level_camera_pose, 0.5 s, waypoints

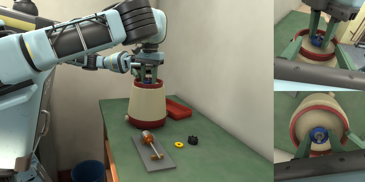R 57 204 805, 1 100 0, -86 0 51, 39. L 47 194 849, 18 14 -97, -98 0 -18, 76. Base. Camera 399, 1 30 95, 100 -3 0
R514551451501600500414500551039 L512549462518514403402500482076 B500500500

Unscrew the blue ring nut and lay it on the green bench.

R514551451501600500400501503029 L512551462518517403402501482076
